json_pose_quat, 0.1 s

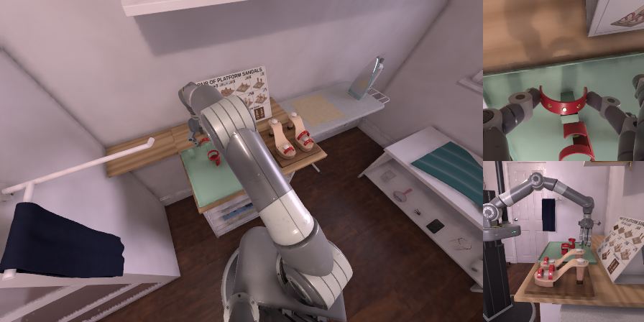R 582 450 67, 1 -2 -100, 40 -92 2, 60, tips 0 -43 176, 30 99 175, 0 40 178, -30 98 174. Camera 11 168 756, 56 9 -82, 15 -99 0
{"arm": {"position": [0.582, 0.450, 0.067], "rotation": [0.012, 0.979, 0.204, 0.003], "gripper": 0.060, "thumb": [0.000, -0.043, 0.176], "index": [0.030, 0.099, 0.175], "middle": [0.000, 0.040, 0.178], "ring": [-0.030, 0.098, 0.174]}}

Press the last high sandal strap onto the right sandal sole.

{"arm": {"position": [0.583, 0.449, 0.069], "gripper": 0.045, "thumb": [0.000, -0.026, 0.173], "index": [0.030, 0.098, 0.175], "middle": [0.000, 0.017, 0.172], "ring": [-0.030, 0.094, 0.176]}}
